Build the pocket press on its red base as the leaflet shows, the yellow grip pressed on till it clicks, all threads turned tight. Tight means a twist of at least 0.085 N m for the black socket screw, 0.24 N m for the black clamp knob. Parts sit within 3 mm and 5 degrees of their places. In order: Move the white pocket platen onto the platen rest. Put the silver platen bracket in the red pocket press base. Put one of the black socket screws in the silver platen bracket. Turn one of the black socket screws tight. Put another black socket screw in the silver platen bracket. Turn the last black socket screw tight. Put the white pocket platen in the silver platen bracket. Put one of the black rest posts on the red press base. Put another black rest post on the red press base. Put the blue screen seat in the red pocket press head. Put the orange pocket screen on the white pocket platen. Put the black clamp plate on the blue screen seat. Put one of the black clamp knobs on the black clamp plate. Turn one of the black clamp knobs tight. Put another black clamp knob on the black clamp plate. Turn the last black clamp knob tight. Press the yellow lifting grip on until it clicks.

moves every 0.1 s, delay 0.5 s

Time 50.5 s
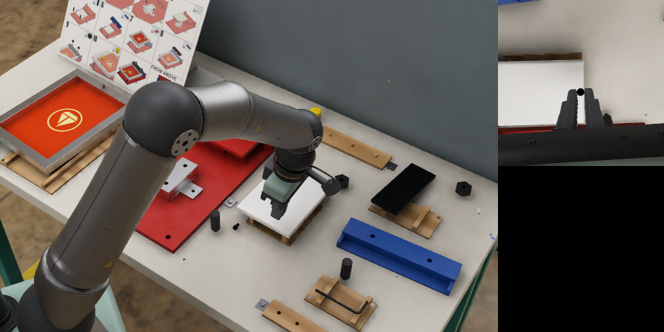C545 R513760478490599506439499421009e470647421

R469503520489536501500
R476503515493525502500e493509523
R480504512495520502500e478508527
R480504512495519502500e464511534
R478506515494520503500e456518540
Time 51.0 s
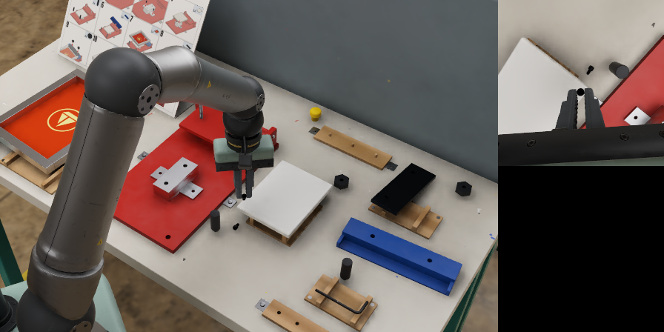C545 R496760490500599486400499496009e457647437

R474511517494523504500e450528547
R475515518495522503500e451533545
R484515513497514502500e467527531
R494512505499507501500e486517516
R499507501e496507506
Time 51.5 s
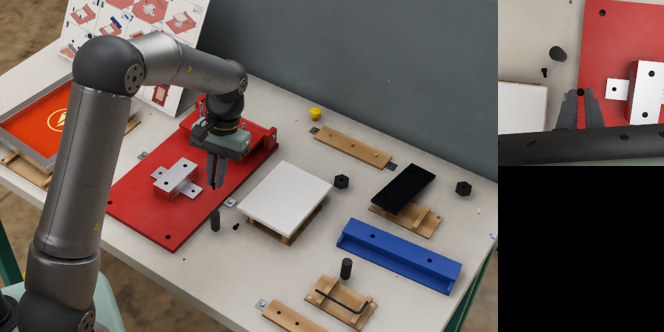C545 R483762498488596475410499543009e447653453

R500502500500501500500e499502501
hold
hold
hold
R500501500e495503503
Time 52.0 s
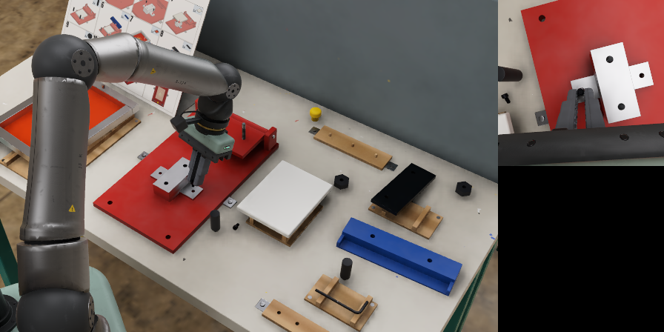C545 R472769506473593474430500571009e428667472

R500503500e493506506
R499505500e494506505
R500506499e497505504
R500507499
R500507500
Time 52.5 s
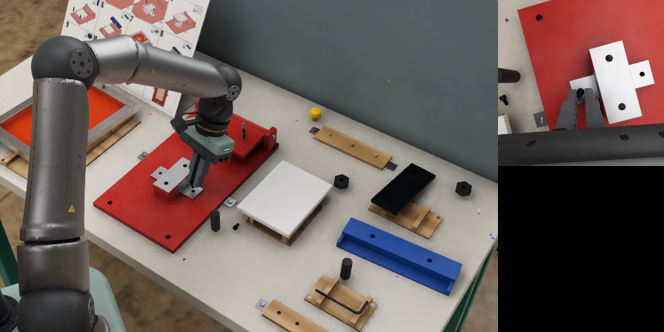C545 R472769506473593474431500572009e428667472

R500505500
hold
hold
hold
R500500500500500500508
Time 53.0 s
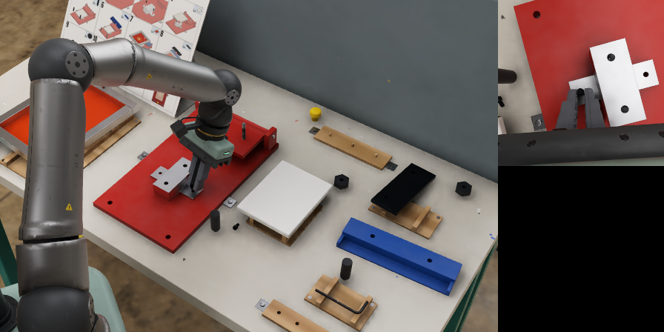C545 R471772506473593474430500572009e425670475

hold
hold
hold
hold
hold
R500500500504500496500e487496496
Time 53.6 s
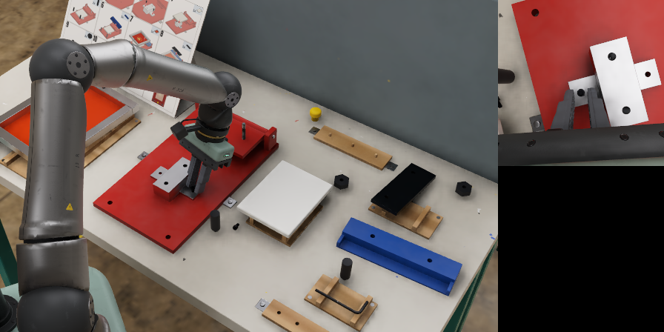C545 R471773506473593474430500572017e425671475

R499500499509498491500e475491491
R498499499514485488500
R499499499517471488500
R499499499516459491500
R499500499512450495500
R500500500507446498500
R500499500503445500500
R500499501501444500500
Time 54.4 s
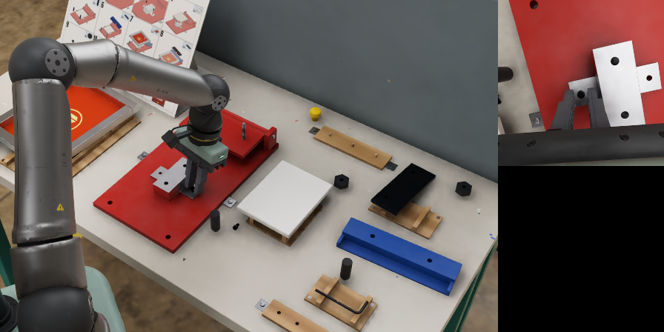C545 R471773506482597482427499569017e418666471

R500500500500443500500
R500500500500444500500
R500500500500445500500
R500500500500444500500
R500500500500444501500
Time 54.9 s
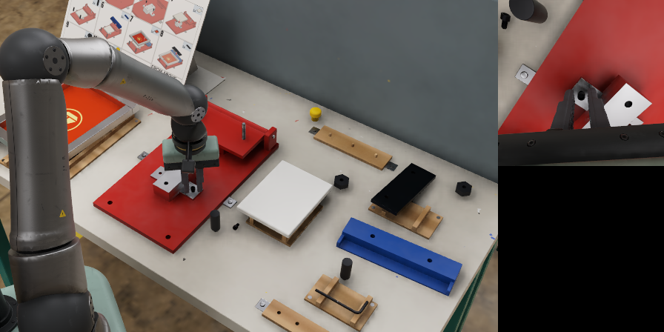C545 R471773505499600500403499478017e422654459

R500500500500444501500
R500500500500444500500
R500500500501444500500
R500500500500444501500
R501500500500444500500
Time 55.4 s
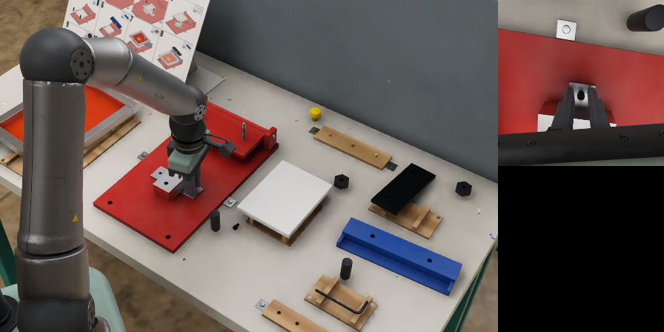C545 R471773505500600500474500404017e432651454

R500500500500444500500
R500500499500445500500e512499495
R500500500500444501500
R500500500500444501500
R500500500501445500500
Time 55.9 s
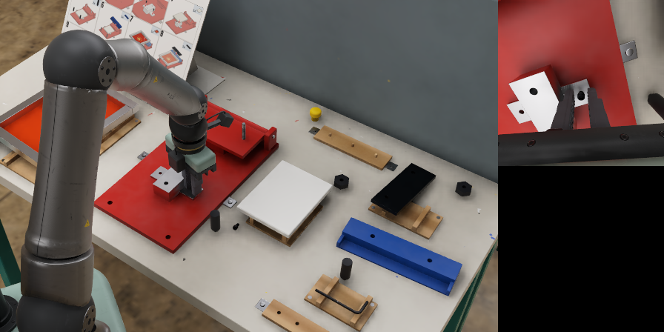C545 R471773505500600500564500424017e441649450

R500500500501444500500
R500500500500444500500
R500500500500444500500
R500500500500444500500e512502495
R500500500500444501500
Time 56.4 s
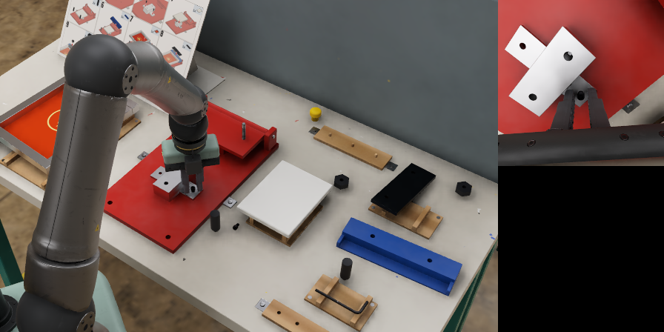C545 R471773505499600499595501530017e449649447

R500500500500444501500
R501500500501445500500
R500500500501446500500
R499500500500456500500
R500500500500469500500
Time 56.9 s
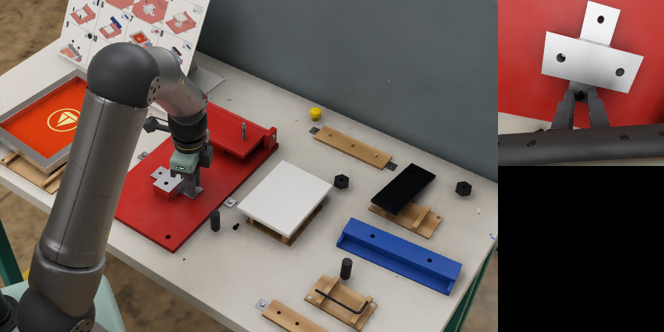C545 R471773505500600500519500598017e457650443

R500500500500483500500
hold
hold
R500501500500501500483
hold
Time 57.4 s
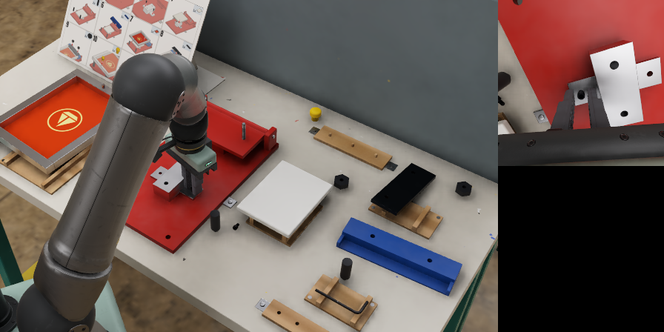C545 R471773505500600500428500569017e466652440

hold
R500500500
R500500500500502500500
R500500500500515500500
R500500500500530500500
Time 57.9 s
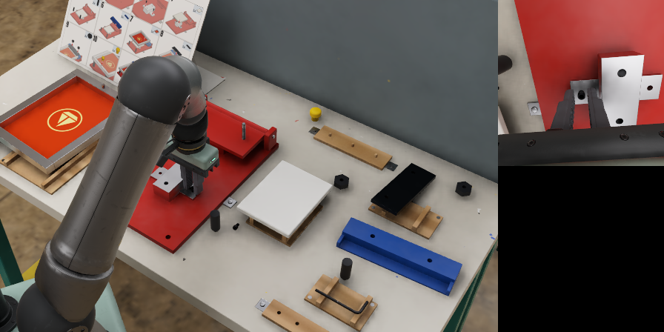C545 R471773505500600500418500557017e467653439

R500500500500544500500
R500500500500553500500e481495507
R500500500500557500500
R500500500500558500500
R500500500499558500500
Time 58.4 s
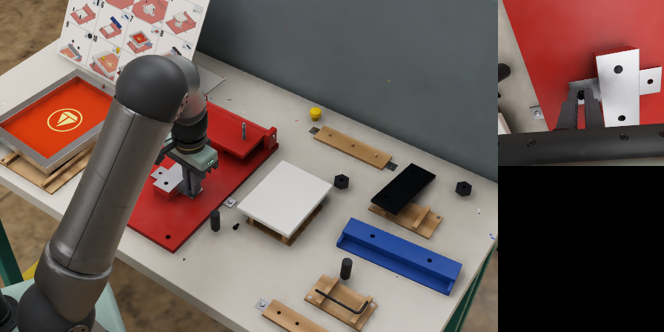C545 R471773505500600500424500566008e466652440

R500500500499557500500
R500500500500557500500
R500500500500557500500
R500500501499558500500
R500500501499558500500
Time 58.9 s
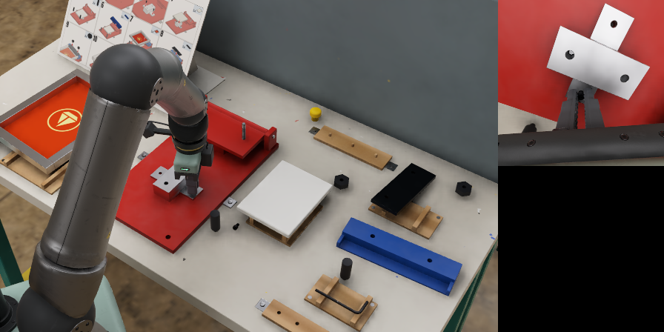C545 R471773505499600500513500599008e458650443

R500500501499557500500e482500508
R500500501500557499500
R500500501500558499500
R501500501500558500500
R501500501500557500500
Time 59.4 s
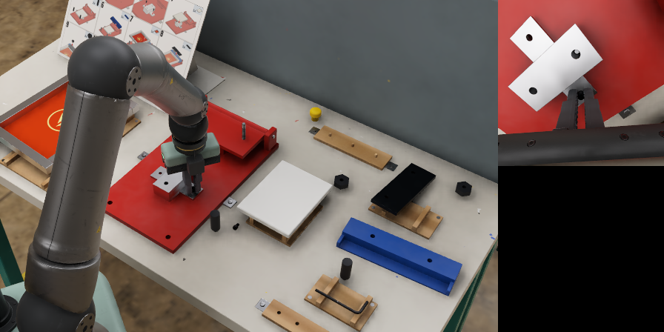C545 R471773505499600500594501534008e450649446

R501500501500557499500
R501500500500558499500
R501500500500558500500
R501500500499557500500
R501500500499557500500e480505510
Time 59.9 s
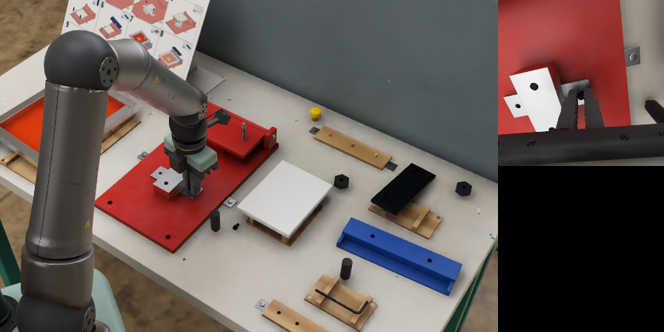C545 R471773505499600500564500423008e441650450

R501500500500558499500
R501500500499558499500
R501500500499558500500
R501500500500556499500
R501500500500548499500
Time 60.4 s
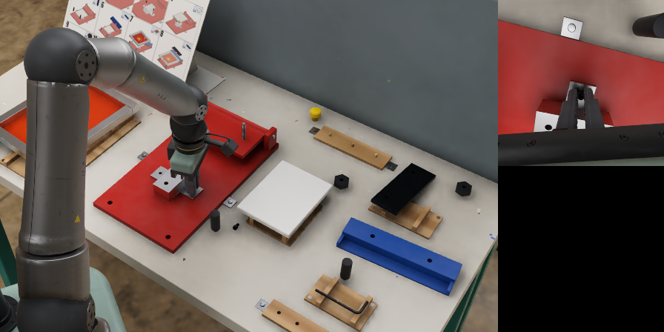C545 R471773505499600500471499404008e433651454

R500500500499537500510
R500500500499521500509
R500500500500507499500
hold
R500500500500497500500
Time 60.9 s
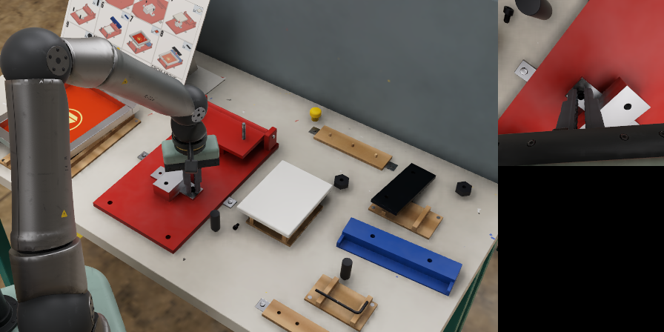C545 R471773505499600500400499491008e422654459

R500500500500484500500
R500500499500469500500
R500500499500456500500
R500500500500447500500
R500500500500443500500
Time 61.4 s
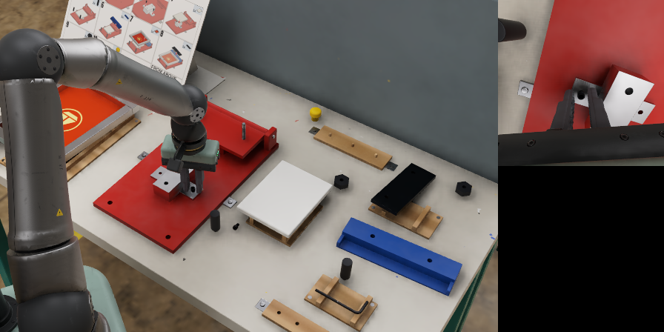C545 R471773506500600500402500518017e419656461

R500500500500443501500e516495493
R500500500500443501500
R500500500500442500500
R500500500501442500500
R500500500500442501500
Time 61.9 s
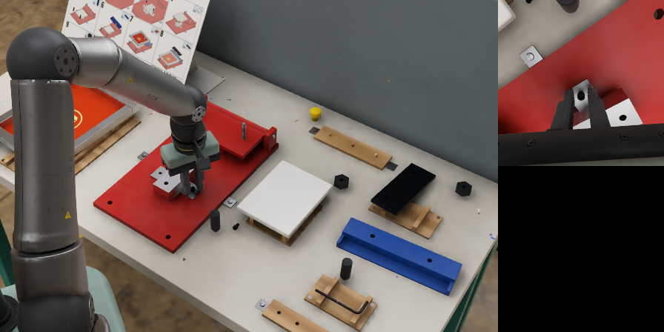C545 R471773505500600500416500446017e425653457

R500500500500442500500
R500500500501443500500
R500500500500443500500
R500500500500443500500
R500500500500443501500e513499495
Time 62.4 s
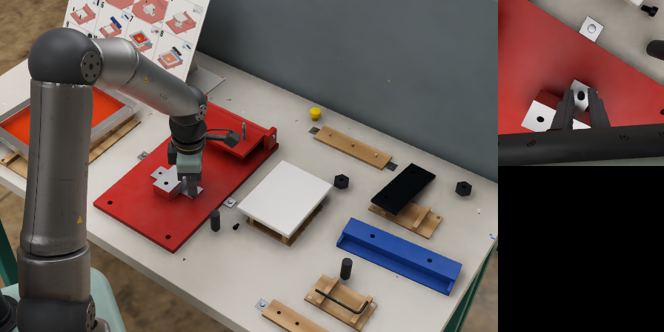C545 R471773505500600500511500401017e434650453

R500500500500442501500
R500500500500442500500
R500500500501443500500
R500500500501443500500
R500500500500442500500
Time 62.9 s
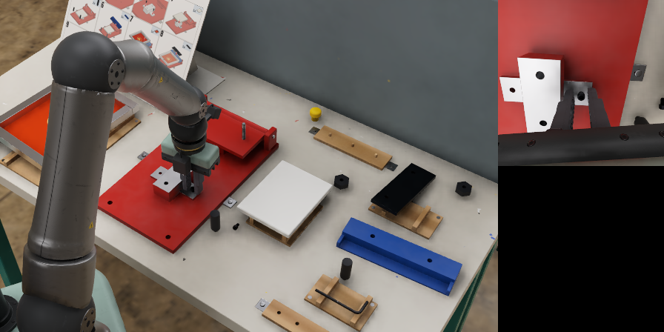C545 R471773506500600500589500455017e443649449

R500500500500442500500
R500500500500443500500
R500500500500443500500
R500500500500442500500e514503494
R500500500500442501500
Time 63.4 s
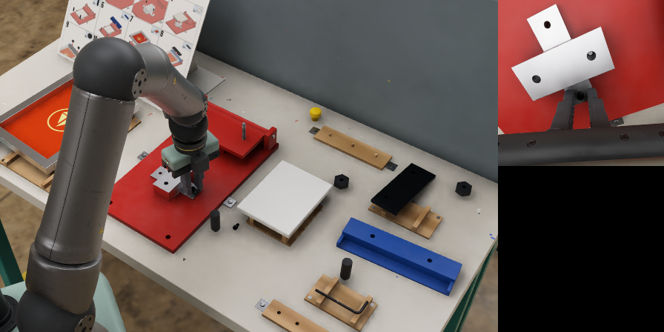C545 R471773505500600500574500568017e451649446

R500500500500444501500
R501500500501452500500
R500500500501463500500
R499500500500479500500
hold
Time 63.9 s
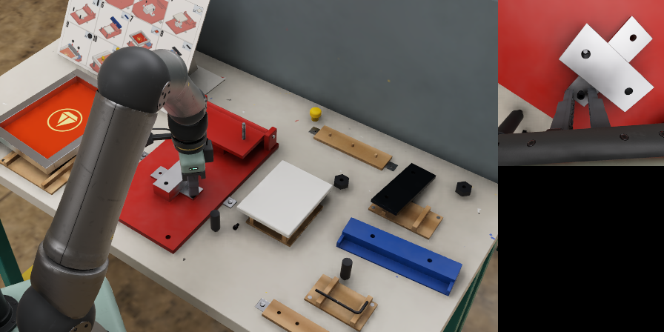C545 R471773505500600499472501596017e460651442

R500500500
hold
hold
hold
R500500500500500500483
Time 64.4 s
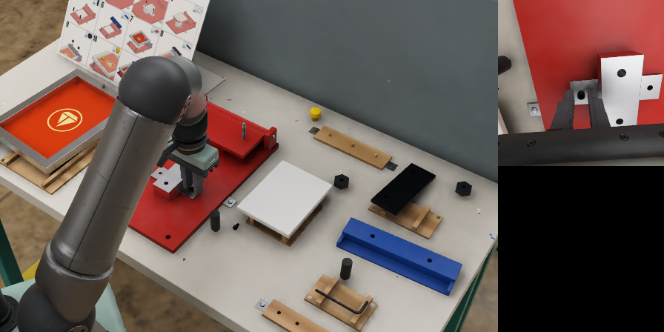C545 R471773505500600500418500557017e467653439

hold
hold
hold
R500500500500508500500
R500500500500523500500
R500500500500538500500
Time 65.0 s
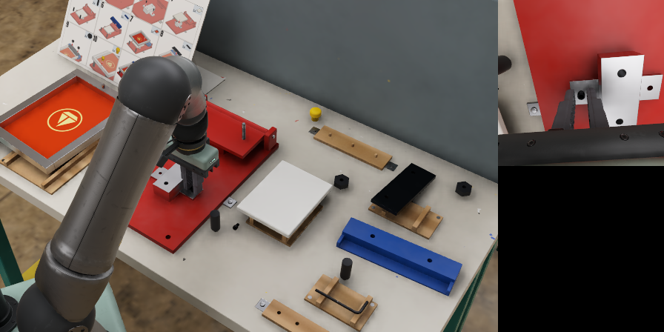C545 R471773505500600500418500558015e467653439

R500500500500549500500
R500500500500555500500e481495508
R500500500500557500500
R500500500499557500500
R500500500499558500500
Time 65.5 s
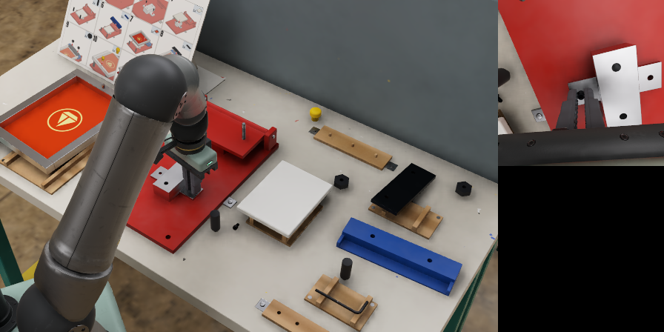C545 R471773505500600500434500575009e466652440

R500500500500558500500
R500500500500557499500
R500500501499557500500
R500500501499558500500
R500500501500558500500
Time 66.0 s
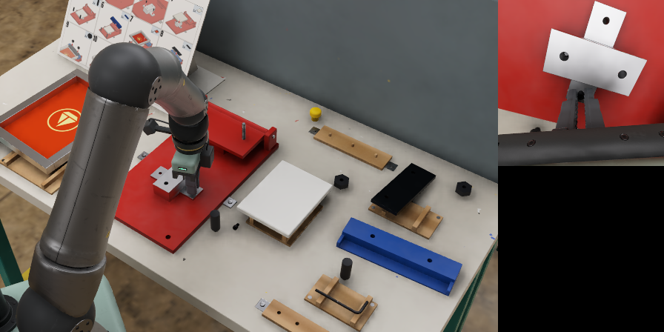C545 R471773505499600500523500597009e457650444

R500500501500557499500e482500507
R500500501500557499500
R500500501500558500500
R501500501500558500500
R501500501500557500500
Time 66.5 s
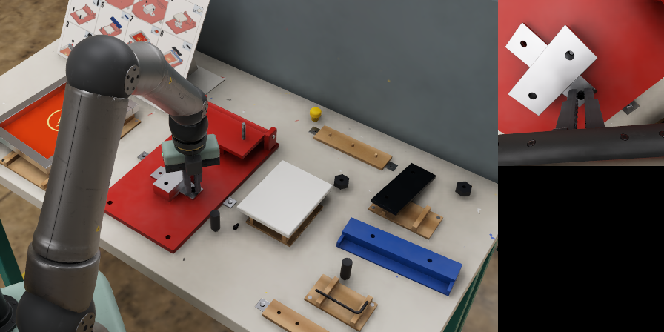C545 R471773505499600499597501523008e449649447

R501500500500558499500
R501500500499558499500e481503509
R501500500499557500500
R501500500500557500500
R501500500500558499500
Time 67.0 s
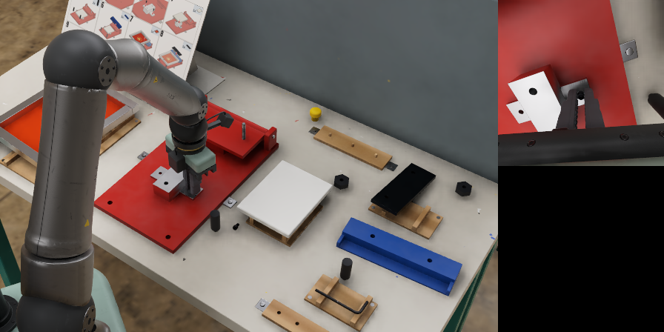C545 R471773505499600500564500424008e440650451

R501500500499558499500
R501500500499558499500e479508510
R501500500500557499500
R500500500500552499500
R500500500500544500500
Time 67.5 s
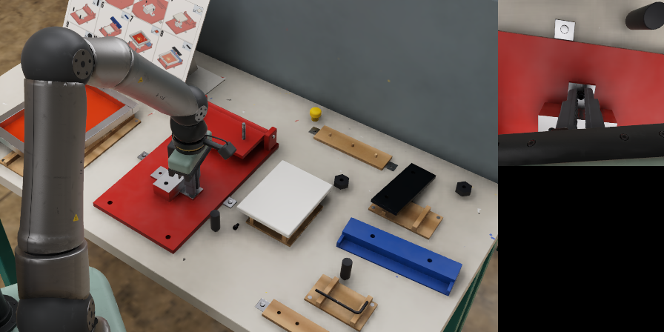C545 R471773505499600500451499413009e431651455

R500500500500530500510
R500500500500513500509
hold
hold
R500500500500491500500
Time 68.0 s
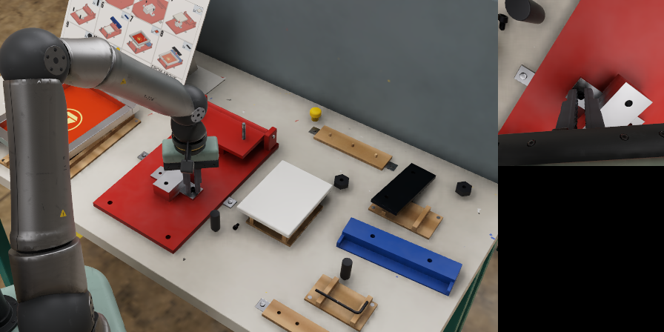C545 R471773505499600500400499499009e421655459

R500500500500477500500
R500500500500463500500
R500500500500451500500
R501500500500444500500
R500500499500442500500e516494493
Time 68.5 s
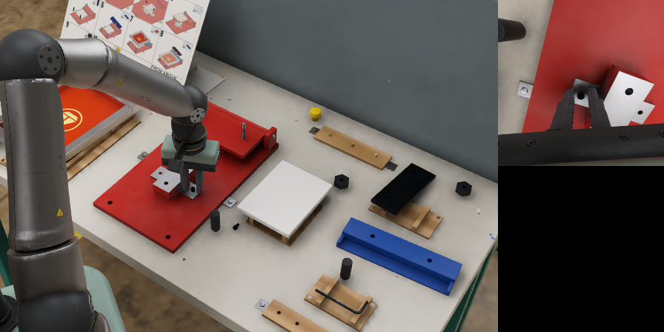C545 R471773506499600500401499516018e419656461

R500500500501442500500
R500500500501442500500
R500500500500443500500
R500500500500443500500
R500500500500443501500
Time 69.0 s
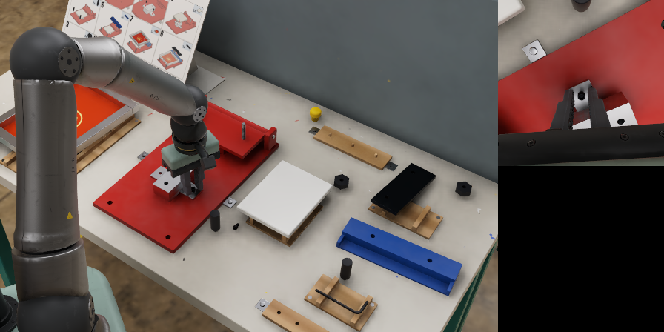C545 R471773505499600499423499437018e426653457

R500500500500442501500
R500500500500442500500
R500500500500443500500e512499494
R500500500500443500500
R500500500500442500500
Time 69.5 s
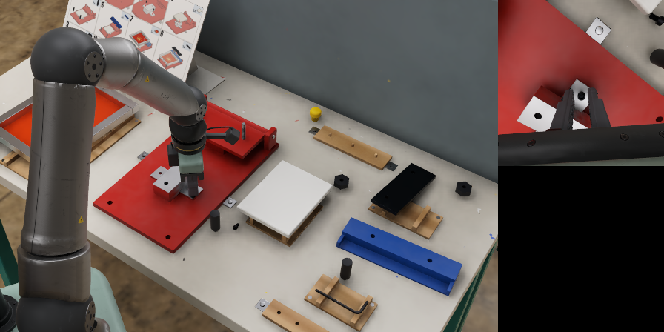C545 R471774505500600500522500402018e435650453

R500500500500442501500
R500500500500443501500
R500500500501443500500
R500500500501443500500
R500500500500443500500
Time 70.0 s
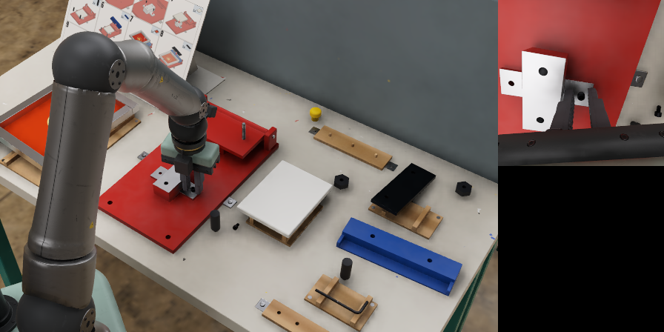C545 R471773506500600500597500475018e444649449

R500500500500442500500e513502495
R500500500500442501500
R500500500500442501500
R501500500501443500500
R500500500501443500500
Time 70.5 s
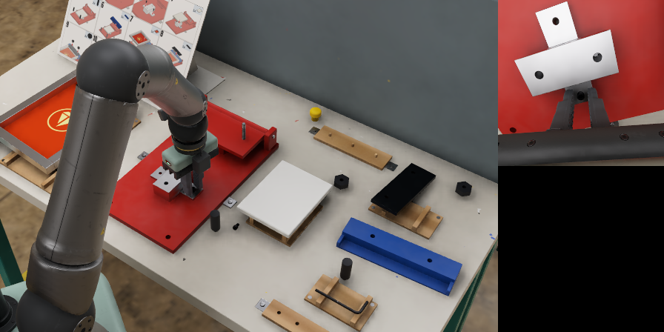C545 R471773505500600500566500575018e453650445

R500501500500447500500
R500500500500456500500
R499500500500471500500
R500500500500487500500
R500500500
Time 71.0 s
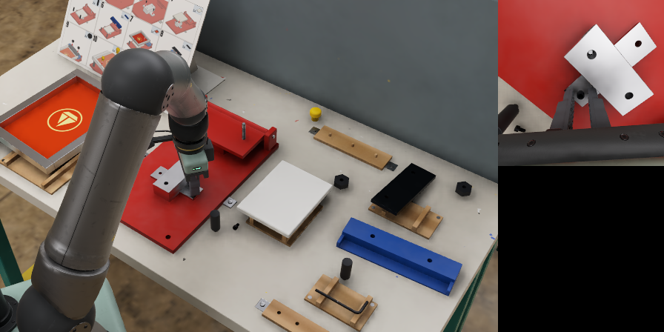C545 R471773506499600500473500596018e462651442

hold
hold
R500500500500500500483
hold
hold
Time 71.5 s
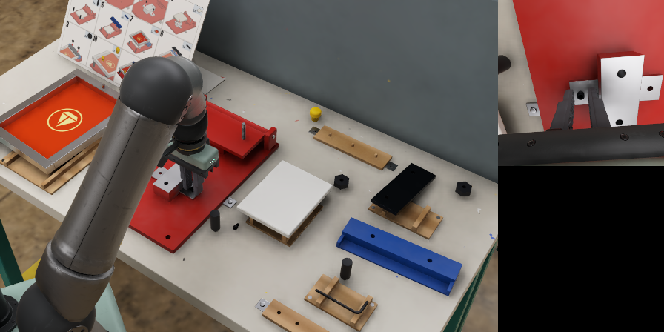C545 R471773506500600499418500557018e468653440

hold
R500500500500509500500e495498502
R500500500500523500500
R500500500500538500500
R500500500500549500500
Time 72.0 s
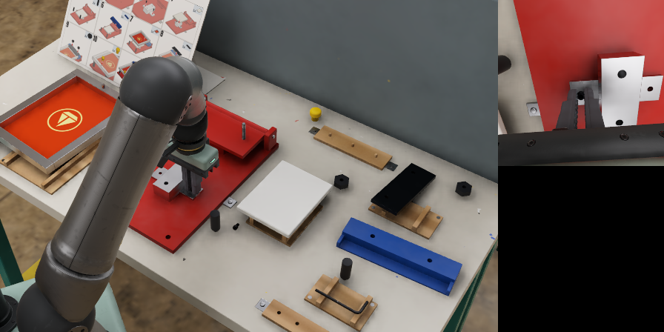C545 R471773505500600499418500557008e468653440

R500500500500555500500
R500500500500558500500
R500500500500558500500
R500500500500557500500e481497508
R500500500500557500500
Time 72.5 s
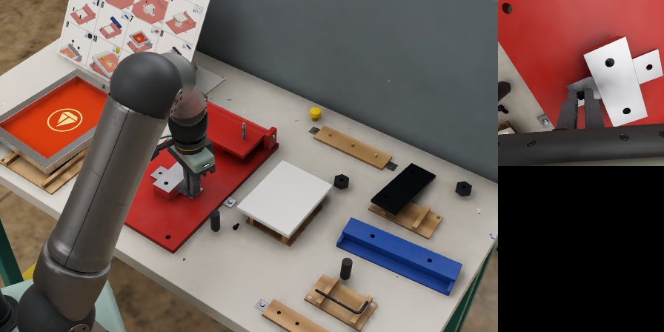C545 R471773505500600499449500586008e464652441

R500500500499558500500
R500500500499558500500
R500500500499557499500
R500500500499557500500
R500500500500558500500
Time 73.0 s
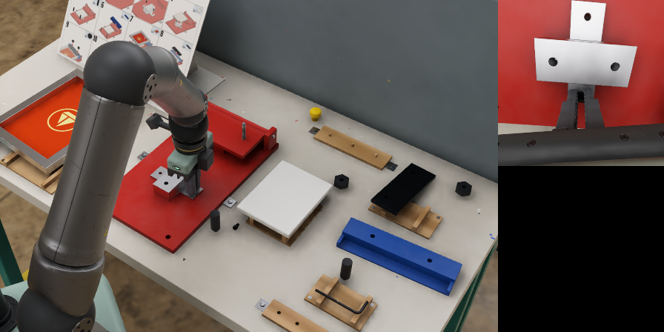C545 R471773505499600500554500584008e455650444

R500500500500558500500
R500500500499557500500
R500500500499557500500
R500500500500558499500e481503508
R500500500500557499500
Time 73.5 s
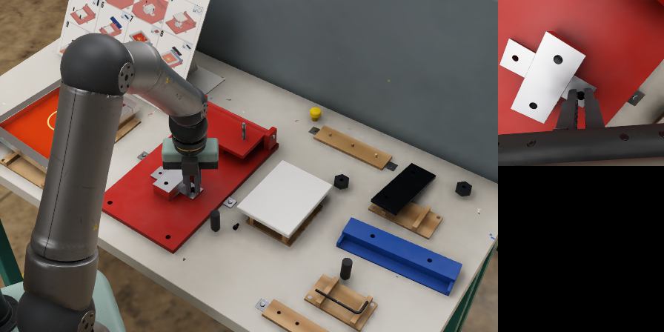C545 R471774505499600500599501490008e447649448

R500500500499557500500
R501500500499558500500
R501500500500558500500
R501500500500557499500
R500500500499557499500e479506510
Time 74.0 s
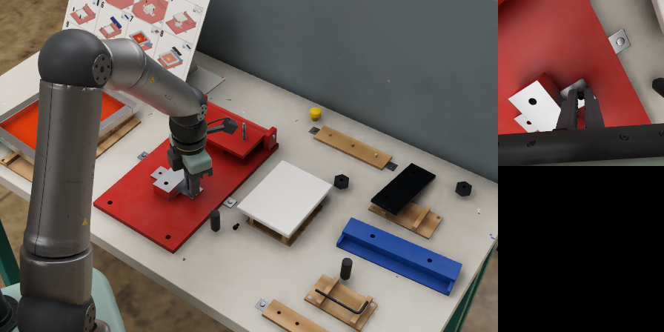C545 R471774505499600500546500411008e438650452

R500500500499558500500
R500500500499558500500
R500500500500552499500
R500500500500543499500
R500500500500530500510
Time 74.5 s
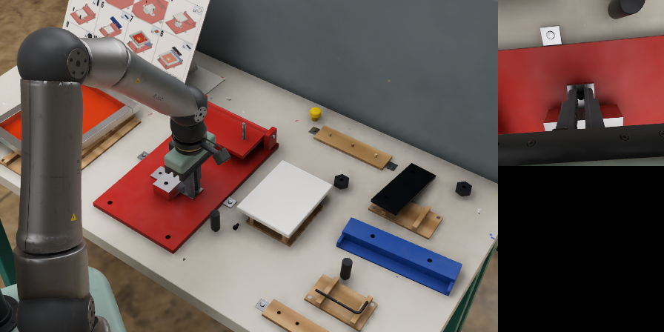C545 R471774505499600500442499419008e430652456

R500500500500513500509
hold
hold
R500500500499492500500
R500500500500477500500
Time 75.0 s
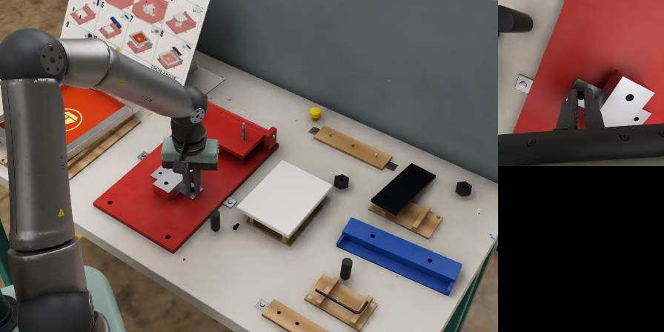C545 R471774505499600500401499511008e420655460

R500500500500462500500
R501500499500451500500
R501500500500445500500e516494492
R500500500500443500500
R499500501501442501500
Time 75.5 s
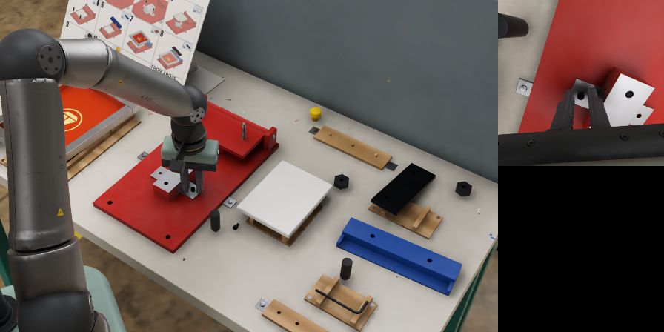C545 R471774506500600499400500508017e419656461

R500500500500442501500
R501500500500443500500
R500500500501443500500
R500500499500442501500
R500499500500442500500
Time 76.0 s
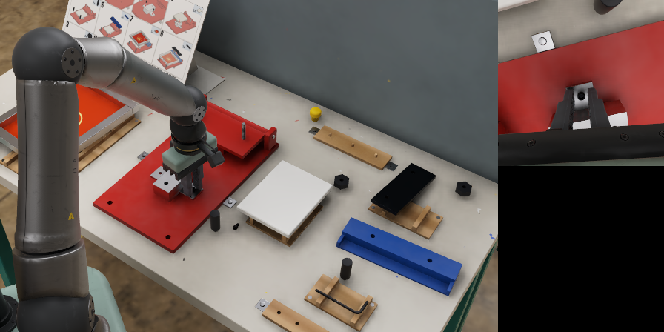C545 R471774506500600500438500421017e427653457

R500500501500443500500e512498495
R500500500500443500500
R500500500500442501500
R500500499500442501500
R500500500501443500500
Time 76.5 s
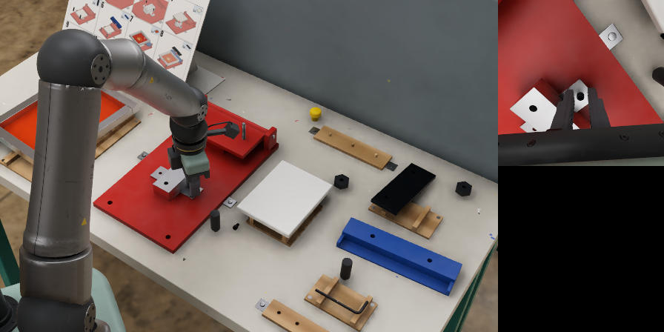C545 R471774505500600499543500410017e438650452

R500500500501443500500
R500500500500442500500
R500501500500442500500
R500500500500443500500e513502495
R500500500500443500500
